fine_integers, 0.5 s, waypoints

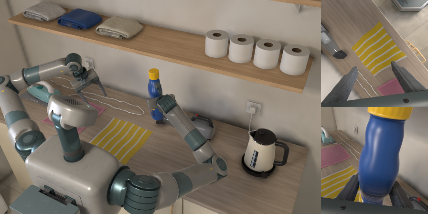R 691 60 384, 62 60 -51, 70 -72 0, 59. L 569 342 376, 26 -12 -96, -81 51 -29, 89. Camera -456 -631 1402, 68 39 -63, 47 -88 -4
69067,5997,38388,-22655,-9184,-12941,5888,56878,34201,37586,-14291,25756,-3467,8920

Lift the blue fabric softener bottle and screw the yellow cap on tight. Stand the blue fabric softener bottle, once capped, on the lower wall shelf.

69064,6010,52388,-22651,-9006,-13047,4897,56939,34929,37586,-18586,21907,-6050,8920
